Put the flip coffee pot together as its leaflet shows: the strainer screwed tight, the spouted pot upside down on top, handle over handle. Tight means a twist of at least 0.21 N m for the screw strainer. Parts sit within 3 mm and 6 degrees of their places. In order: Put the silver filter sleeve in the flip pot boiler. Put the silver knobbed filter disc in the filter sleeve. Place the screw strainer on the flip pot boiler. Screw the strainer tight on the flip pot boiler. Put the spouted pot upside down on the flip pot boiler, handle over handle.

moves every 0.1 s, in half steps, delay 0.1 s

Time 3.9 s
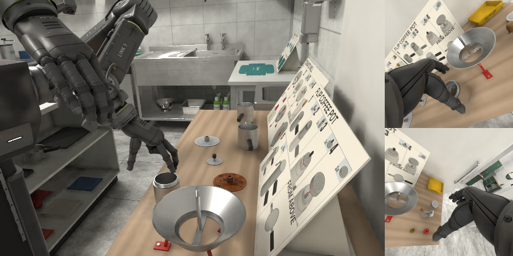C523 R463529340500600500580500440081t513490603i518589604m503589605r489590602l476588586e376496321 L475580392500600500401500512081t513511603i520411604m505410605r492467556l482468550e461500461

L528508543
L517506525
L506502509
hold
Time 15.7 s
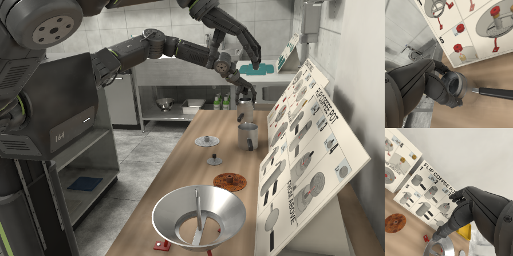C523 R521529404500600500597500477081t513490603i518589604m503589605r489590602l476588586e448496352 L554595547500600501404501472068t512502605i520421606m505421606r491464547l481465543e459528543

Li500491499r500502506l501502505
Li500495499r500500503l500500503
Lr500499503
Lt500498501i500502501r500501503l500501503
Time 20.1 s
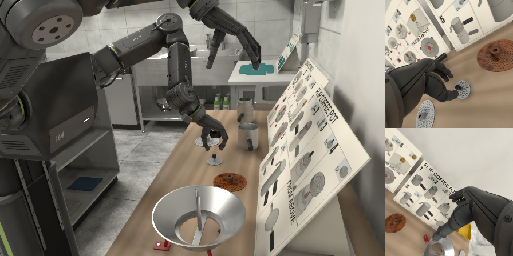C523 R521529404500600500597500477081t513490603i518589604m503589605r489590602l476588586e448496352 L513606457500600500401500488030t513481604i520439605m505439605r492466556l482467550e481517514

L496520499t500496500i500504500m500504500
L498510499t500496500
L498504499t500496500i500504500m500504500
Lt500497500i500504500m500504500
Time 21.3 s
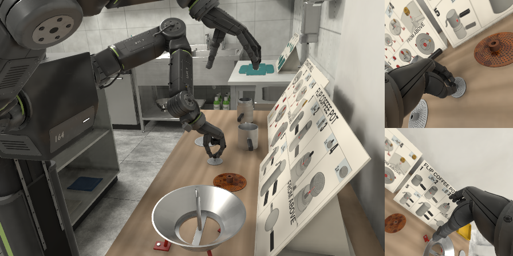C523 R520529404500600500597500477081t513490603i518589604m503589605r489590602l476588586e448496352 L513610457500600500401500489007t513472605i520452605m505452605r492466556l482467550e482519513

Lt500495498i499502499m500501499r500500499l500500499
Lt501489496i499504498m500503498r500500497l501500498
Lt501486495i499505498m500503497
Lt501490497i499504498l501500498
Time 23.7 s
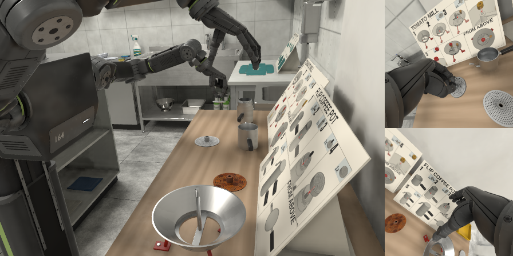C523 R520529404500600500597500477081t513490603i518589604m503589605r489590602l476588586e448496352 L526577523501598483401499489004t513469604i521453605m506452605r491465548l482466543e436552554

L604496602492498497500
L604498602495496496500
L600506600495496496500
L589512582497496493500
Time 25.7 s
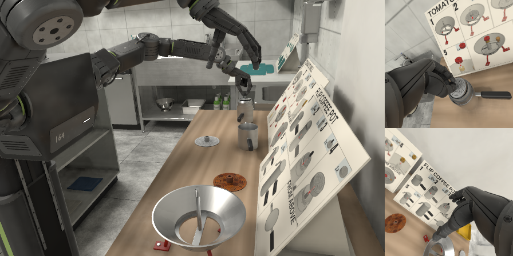C523 R521529404500600500597500477081t513490603i518589604m503589605r489590602l476588586e448496352 L553586549509598482401507488004t514469604i521452605m505453605r491464547l481465543e453530547

L498520486532500503500
L498520482534500505500
L497522483529500504500e519478484
L497518490520500502500
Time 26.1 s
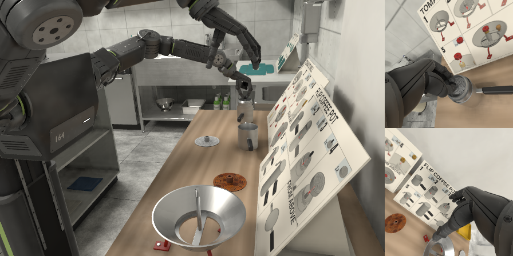C523 R521529404500600500597500477081t513490603i518589604m503589605r489590602l476588586e448496352 L553590547507600499401506489004t514469604i521452605m505453605r491464547l481465543e455526545

L496514495
L497508498
hold
Lt499488496
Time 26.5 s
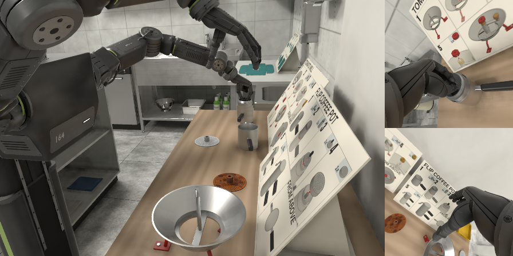C523 R520529404500600500597500477081t513490603i518589604m503589605r489590602l476588586e448496352 L553592547506600504401507489004t514469604i521452605m505453605r491464547l481465543e456526544

hold
hold
hold
hold
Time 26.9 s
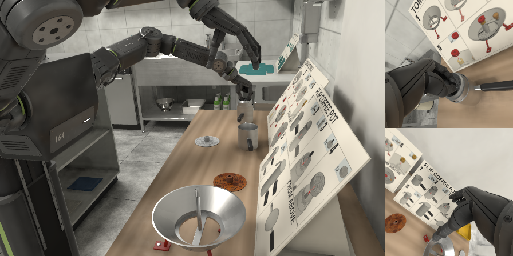C523 R520529404500600500597500477081t513490603i518589604m503589605r489590602l476588586e448496352 L553592547506600504401507489004t514469604i521452605m505453605r491464547l481465543e456526544

L494496498
hold
hold
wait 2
L497498498t499494498i499504499m500503498
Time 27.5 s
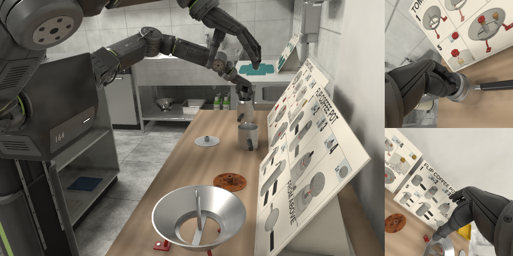C523 R520529404500600500597500477081t513490603i518589604m503589605r489590602l476588586e448496352 L553592547506600504401507489004t514469604i521452605m505453605r491464547l481465543e456526544

L497500498t501500500i500501500m500501500
Lt500501500i500499500m500499500
L497498498t500502500i500498500m500498500
L497486498t500502500i500497500m500497500
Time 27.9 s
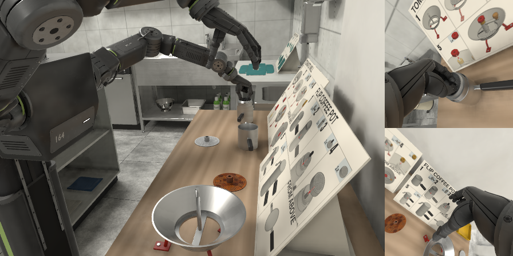C523 R520529404500600500597500477081t513490603i518589604m503589605r489590602l476588586e448496352 L553592547506600504401507489007t514471604i521451606m505452605r491464547l481465543e456526544

L497474498t500502500i500497500m500497500
L497460498t499505500i499495500m500494500r500501503l500502502
L497454498t499504500l500501502
L495462496r500501506l501502505
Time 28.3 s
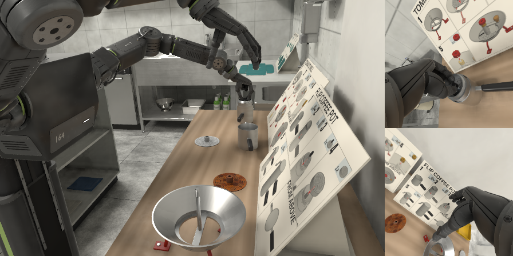C523 R520529404500600500597500477081t513490603i518589604m503589605r489590602l476588586e448496352 L553589547506600504401507489015t514474604i520447606m505447605r491465548l481466544e455525545

L497474498r500501504l501501503
Lr500500503
Lr500500502l500500501
Ll500500501
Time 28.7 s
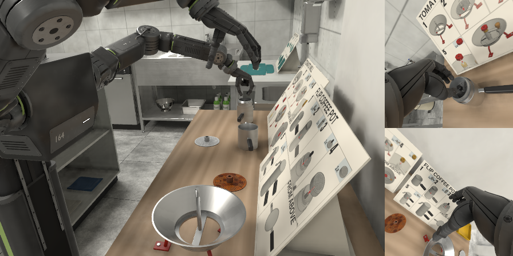C523 R521529404500600500597500477081t513490603i518589604m503589605r489590602l476588586e448496352 L553585547506600504401507489019t513476604i520445606m505445605r491466554l482467548e454524545

Lr500500502l500500501
Ll500500501
Ll500500501
Lr500501501l500500501
Ri501500500r500493501l500499501
Rm501500500r500468497l501483506 Ll501500501
Ri502500500m502500500r501447476l505456499
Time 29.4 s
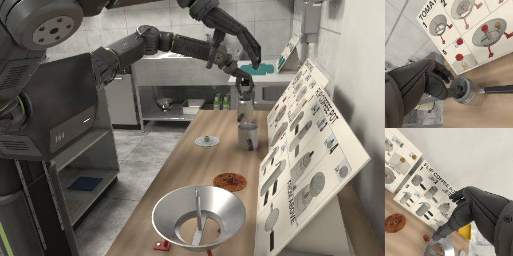C523 R520529404500600500597500477081t513490603i519589604m504589605r489569602l477578590e448496352 L553585547506600504401507489019t513476604i520445606m505445605r491466556l482467550e454524545

Rr502454458l506447476
Rr501476461l504464460
Rr500496477
Rr500499494l500501485
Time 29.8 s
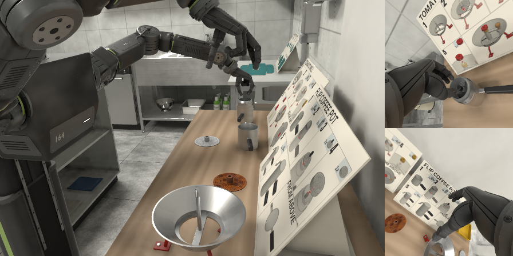C523 R520529404500600500597500477081t513489603i520589604m505589605r491534560l482532555e448496352 L553585547506600504401507489019t513476604i520445606m505445605r491467556l482467550e454524545

Rr501500498l500500496
R494512478500494500500r501500498l501500498e491498481 L486488485493506500500t500506500i500495499m500494500
R486534441500484500500r501500498e469496448 L471474462481514499500t500508500i500492499m500492500
R479556406500474500500r500500498e452504413 L456466438471522499500t500505500i500495500m500495500
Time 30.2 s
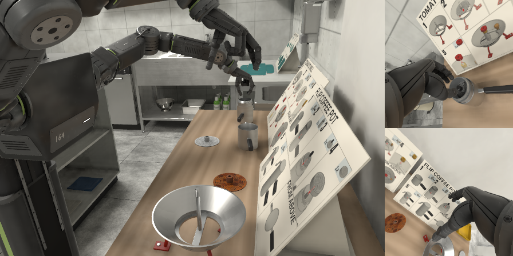C523 R520531402500600500598500480081t513489603i520589604m505589605r492534558l482533551e446495349 L552584545506600500401506492027t513480604i520441605m505440605r491467556l482467550e452525546

R474568385500468500500r500500498l500500499e447526392 L448470425464526499500t500507500i500493500m500493500
R474572380502466501500e451548388 L445480418461528499500t500504500i500496500m500496500
R476574379502466501500e451562390 L445490418458528499500t500509500i500492500m500492500
R478576380500466500500e448568398 L444494420458530499500t500503500i500497500m500498500
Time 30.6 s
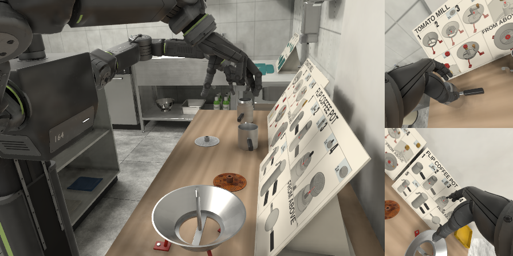C523 R516544380500600500600500501081t513489603i520589604m505589605r492534556l482533550e437501330 L543580530505597476400507507043t513488605i520433605m505432605r491467556l482467550e444535552

R478576380500466500500 L444494420458530499500t500507500i500493500m500493500
R475574381500466500500 L443492419458530499500t500503500i500497500m500497500
R475574381500468500500 L443492419458528499500t500508500i500492500m500492500
R475574381500468500500 L445494418458528499500t500512500i500489500m500489500
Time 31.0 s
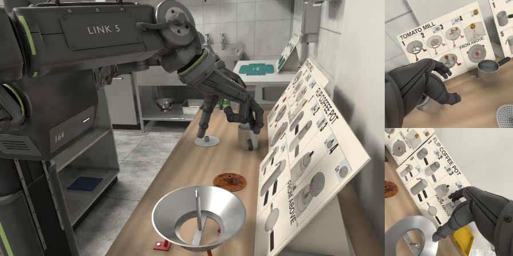C523 R513555363500600500598500519081t513489603i520589604m505589605r492534556l482533550e428514315 L535579518501590457402510519053t513493605i520428605m505428605r491467556l482467550e439547554

R476574379500468500500e442566448 L445496418457528501500t500516499i500487500m500484500
R476574379500466500500 L445496418457530501500t500514499i500490500m500486500e487542498
R476574379500466500500 L445496418458530499500
R475574381500466500500 L444496420458530499500i500496499
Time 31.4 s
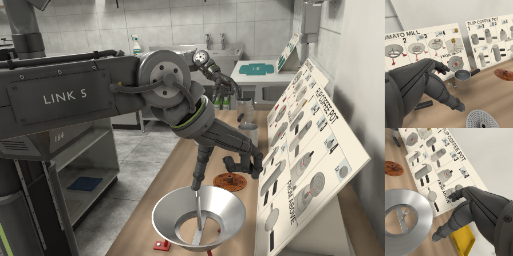C523 R509567344500600500593500537081t513489603i520589604m505589605r492534556l482533550e418525307 L526578505492578438407516532081t513510603i520413605m505411605r491467556l482467550e436555554

R478574380500466500500 L445496418458528499500
R477576382498466499500 L445496418460528501500
R477574382498466499500 L447496420460528501500e501550486
R477574382497466500500 L447496420458530499500
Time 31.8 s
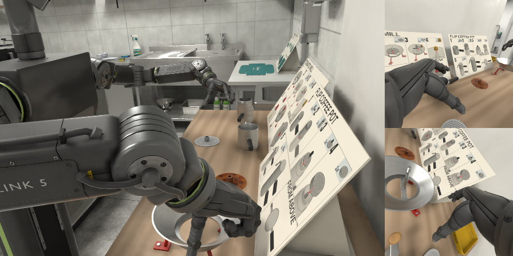C523 R505581322500600501583500556081t513489603i520589604m505589605r492534556l482533550e413534304 L516577489479561423413525543081t513511603i520413605m505410605r491467556l482467550e434564552

R477574382498466499500 L448496418458530499500
R479580389500468500500 L456498431466524500500
R481590400498472499500e536538509 L472498457477516501500
R484582424498478499500e539532511 L484498481
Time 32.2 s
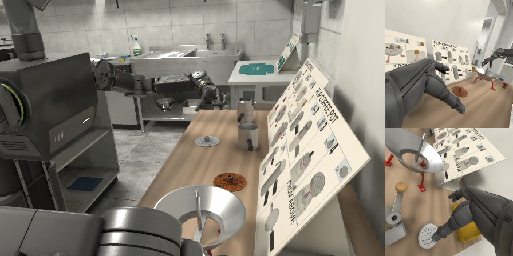C523 R502595303500600501572499570081t513489603i520589604m505589605r492534556l482533550e416541305 L510576479469546417419533549081t513511603i520413605m505410605r491467556l482467550e435573548

R488554455
R494526481497494500500
hold
hold
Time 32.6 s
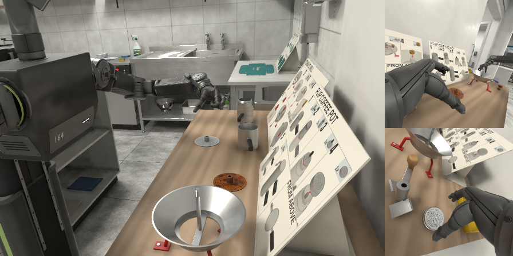C523 R501600299500600500569500573081t513489603i520589604m505589605r492534556l482533550e419543306 L509576478468545417420534549081t513511603i520413605m505410605r491467556l482467550e435574548

hold
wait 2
R496498502 L499500502
R496496502 L500502503
hold
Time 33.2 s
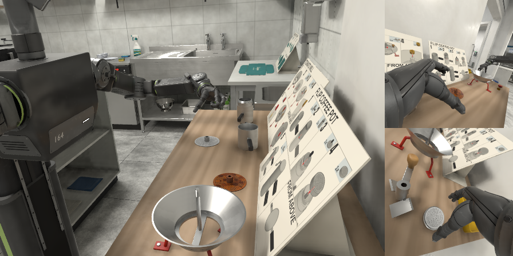C523 R501600299500600500569500573081t513489603i520589604m505589605r492534556l482533550e419543306 L509576478468545417420534549081t513511603i520413605m505410605r491467556l482467550e435574548

L499500502
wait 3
Li499498499r500501504l500501501
Li498498499m499500500r500499521l501503511
Lr498477542l499492532
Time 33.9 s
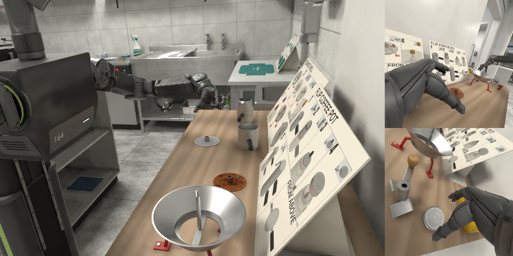C523 R501600299500600500569500573081t513489603i520589604m505589605r492534556l482533550e419543306 L509577479468545417420534549081t513511603i519413605m505410605r492467558l482468551e435574548

Lm498500500r497449541l496465539
Lm499500500r497449525l492448526
Lr500464505l495455506
hold
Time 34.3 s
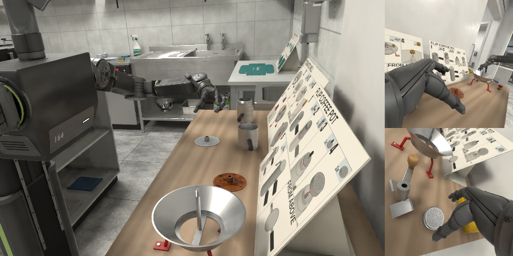C523 R501600299500600500569500573081t513489603i520589604m505589605r492534556l482533550e419543306 L509577479468545417420534549081t513511603i518414605m503410605r489417603l476423591e435574548

Lr501493499l500490495
R496512502 Ll500494497
R495534504
R496556505
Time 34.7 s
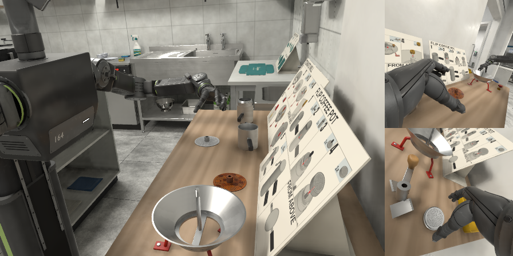C523 R501601300500600500569500573081t513489603i520589604m505589605r492534556l482533550e419544306 L509577479468545417420534549081t513510603i518414605m503410605r489410602l477414587e435574548

R498566503
R499560502
R497546500
R497528500t500505501i500492501m500494500
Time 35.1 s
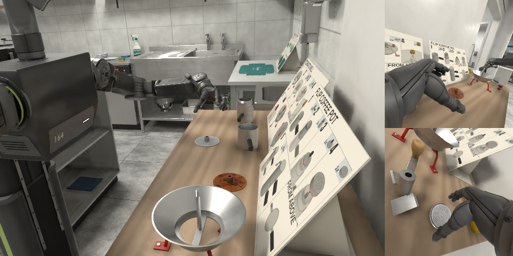C523 R501612300499600500569500573081t513489603i520589604m505589605r492534556l482533550e421548307 L510577479468545417419533549081t513511603i518413605m503410605r489410602l476412586e435574548

R497514500t500511501i500486501m500489500
Rt500511501i500486501m500488500
Rt500513500i500489500m500488500
Rt500511500i500496500m500489500
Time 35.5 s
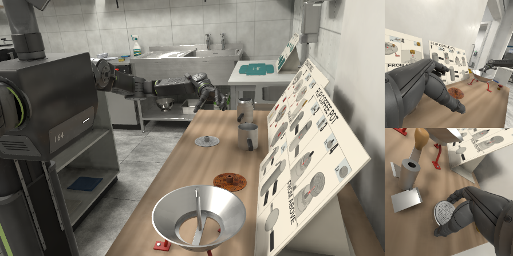C523 R501614300500600500569500573064t513500605i520575606m505578605r492534556l482533550e421549307 L509577479468545417420534549081t513511603i518413605m503410605r490410602l476412586e435574548

Rt500499500i500502500m500495500
Rt500505501i500499500m500499500
Rt500513500i500495500m500496499r500500498l500500499
Rt501522499i499491500m500493499l500500498
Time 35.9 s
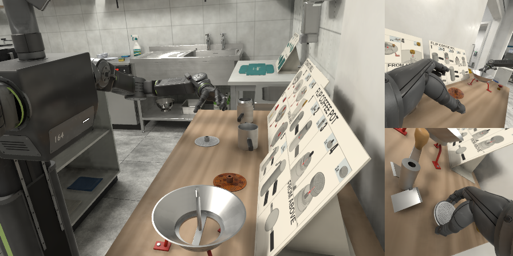C523 R501614300500600500569500573060t513502605i520574606m505575605r492534556l482533550e421549307 L509577479468545417420534549081t513511603i518413605m503410605r490410602l476412586e435574548

Ri499491500m500491499r500500497l501500498
Ri499490500m500490499l501500498
Rr500500498l501500498
Rr500500498l500500498
Rr500500498l500500498
R499472502
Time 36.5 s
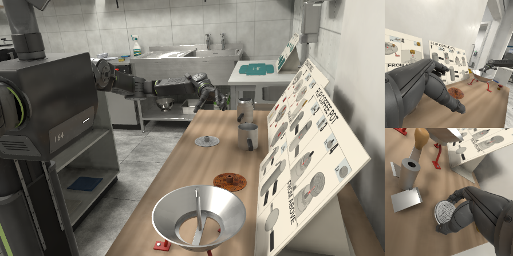C523 R501614300500600500569500573058t513504605i520574606m505575605r492533552l483533546e421549307 L509577479468545417420534549081t513511603i518412605m503410605r489410602l476412586e435574548

R502434504500498500500t500519499r500500498l500500498
R516404519500492500500e507458500
R535390540500484500500e529454511
R556400563500476500500r500501498l500501499e560460526
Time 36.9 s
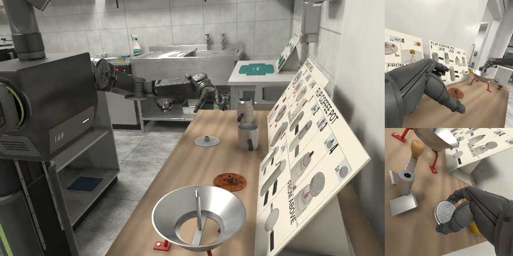C523 R502604301500600500567500574058t512504605i520574606m505575605r492533549l482533544e421544307 L509577478468545417420534549081t513511603i518412605m503410605r490410602l476412586e435574548

R572414582500470500500e581468541
R564426599500466500500
R547430613500462500500
R526430620500460500500t501519499r499501499l500501499
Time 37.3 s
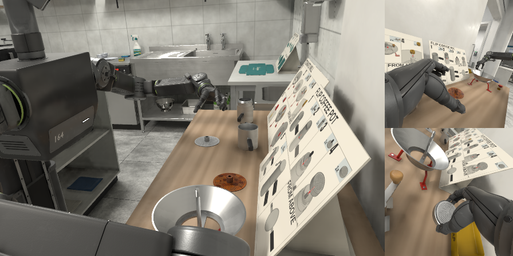C523 R514589317499600500551501586058t512504605i520574606m505575605r492534548l482534543e433539313 L510577479468545417419533549081t513511603i518412605m503410605r490410602l476412586e435574548

R516428625501458498500
R497432624502460501500e525466523
R475436623502462501500
R453442619502466501500
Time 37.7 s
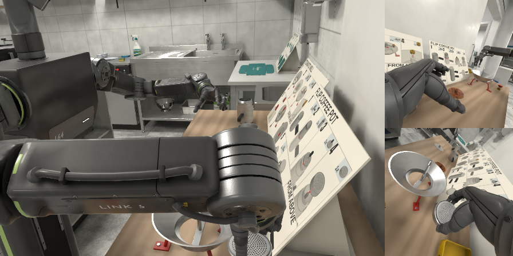C523 R515577338500600499530501595058t512504605i520574606m505575605r491535547l482535543e437533316 L510577479468545417420534549081t513511603i518412605m503410605r490410602l476412586e435574548

R441444613502468501500
R449456587503476500500
R467472553
R484490523502494501500
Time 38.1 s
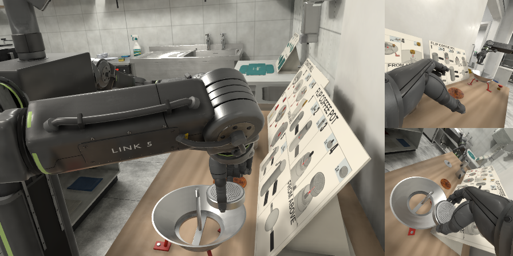C523 R508570353500600499516501599058t512504605i520574606m505575605r491535547l482535543e435530315 L509577479468545417420534549081t513511603i518412605m503410605r490410602l476412586e435574548

hold
hold
hold
hold
